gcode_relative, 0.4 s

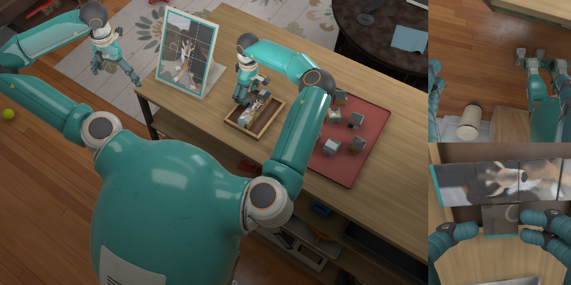R 533 0 48, -6 -5 -100, -98 17 5, 42, tips 0 -30 130, 12 29 131, -12 29 131. L 306 346 244, 0 0 -100, 0 -100 0, 126, tips 0 75 145, 12 -74 147, -12 -74 147. Base. Camera -295 -320 1191, 45 26 -85, 43 -90 -5

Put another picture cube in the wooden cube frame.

T1 G91 G1 X13.1 Y-61.7 Z16.2 A0.9 B-0.4 C8.1 S42.2
